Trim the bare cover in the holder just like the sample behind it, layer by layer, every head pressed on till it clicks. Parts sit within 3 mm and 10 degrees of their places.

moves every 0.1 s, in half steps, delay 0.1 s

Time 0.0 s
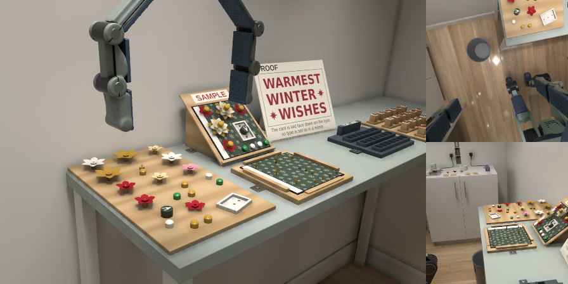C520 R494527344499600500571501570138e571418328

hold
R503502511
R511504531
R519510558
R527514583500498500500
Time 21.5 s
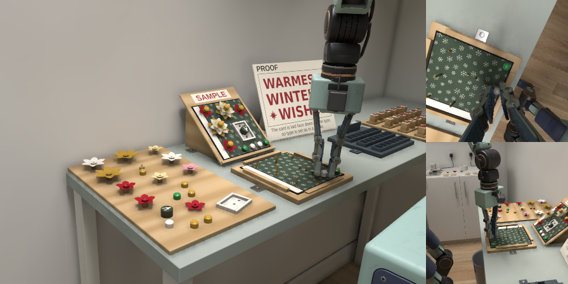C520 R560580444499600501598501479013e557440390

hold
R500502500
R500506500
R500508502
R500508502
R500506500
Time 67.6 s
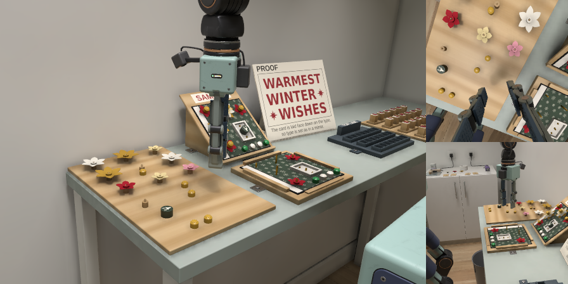C520 R501569430500600500522500597044e541438382

R385508482502558500500
R385512482502560500500
R402518486501554502500
R422522489500548502500
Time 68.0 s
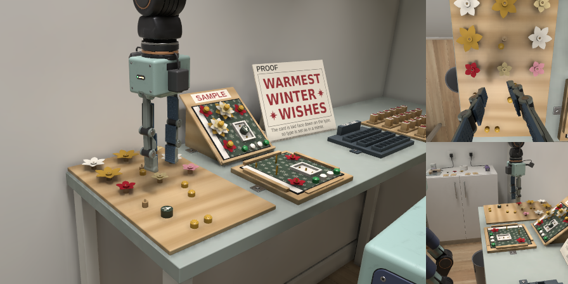C520 R475571426500600500562500578044e523446379

R448524493500538502500
R472522495502524500500
R488514497501512502500
hold
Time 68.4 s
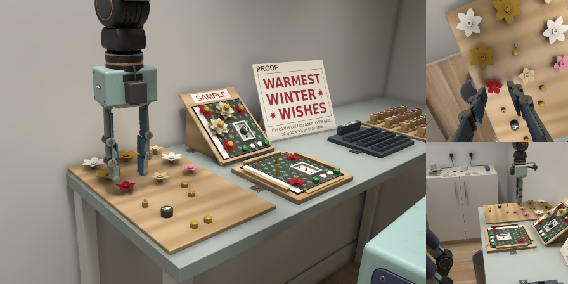C520 R463576424500600499582500557044e514453377

hold
R500500500500500500500
hold
hold
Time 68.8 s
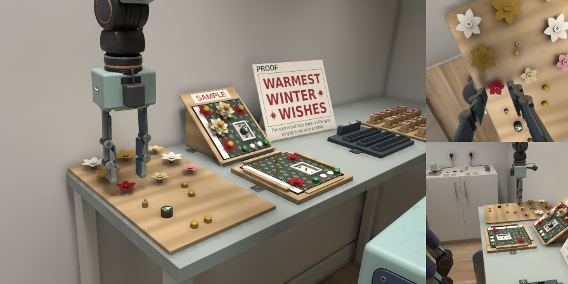C520 R462576424499600500583501556044e514453377

R500508500
R500518500
R498520500
R498514500
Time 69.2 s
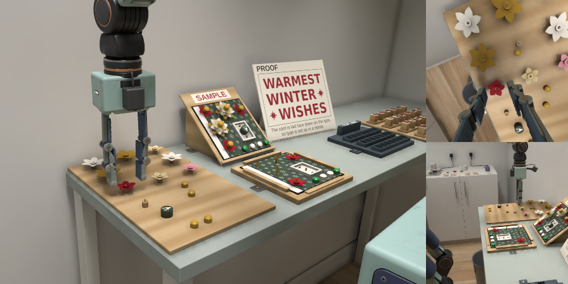C520 R462578424499600500583501556044e513454377

R500508500
hold
hold
R500500500500500500485
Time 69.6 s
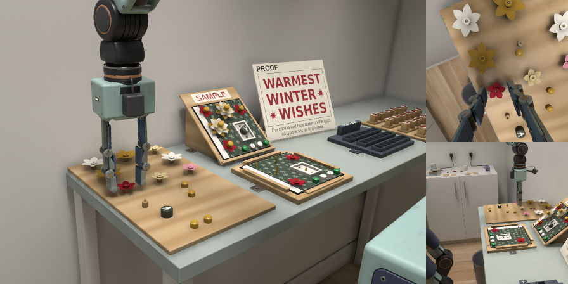C520 R462580424499600500583501556044e513455378

hold
hold
hold
hold
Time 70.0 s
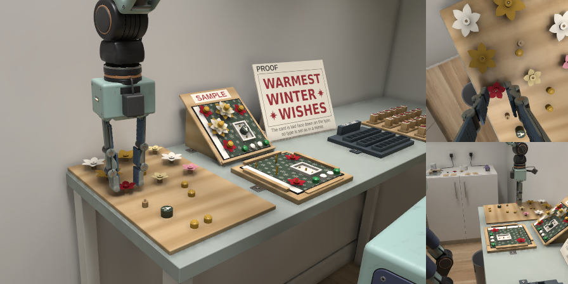C520 R462580424499600500583501556034e513455378

R500500500500500500494
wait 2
R502480500
R509462504
R538456520500504500500
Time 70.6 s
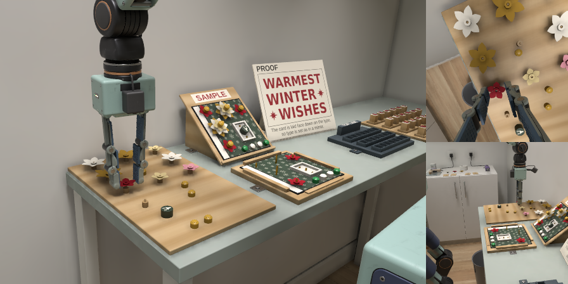C520 R462578424499600500583501556033e513454378

R571462536500510500500
R593470548498518500500
R605480552498524500500
R612488556500526500500
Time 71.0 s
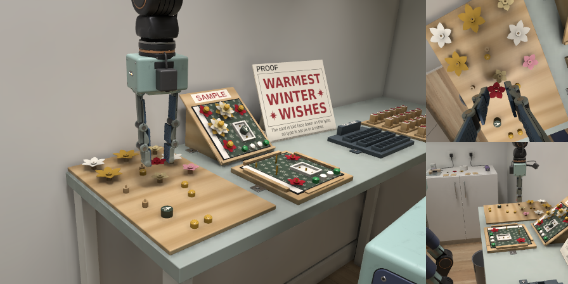C520 R478570432499600500588501548033e522447379

R616494557500526500500
R612500556500524500500
R610506556500524498500
R608510555500524498500
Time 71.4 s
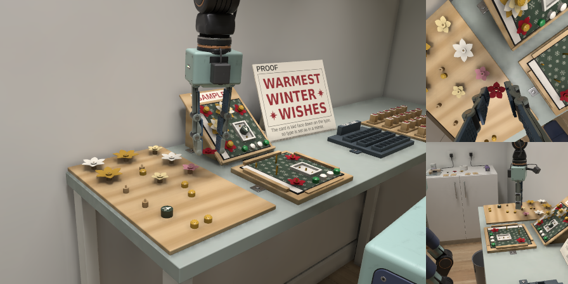C520 R503569444498600500595502530033e533443384

R605516552500524500500
R585524541500522500500
R563530530500520498500
R535530517500514498500
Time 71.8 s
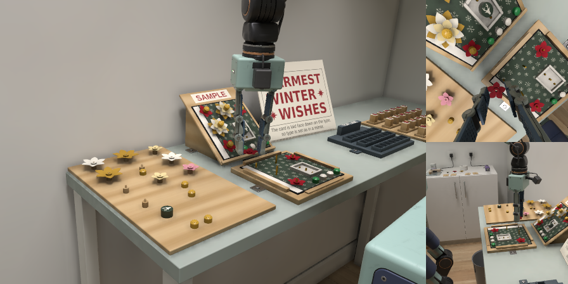C520 R524573455498600500599502513033e541446391

R513528505500508498500
R501516502
hold
hold
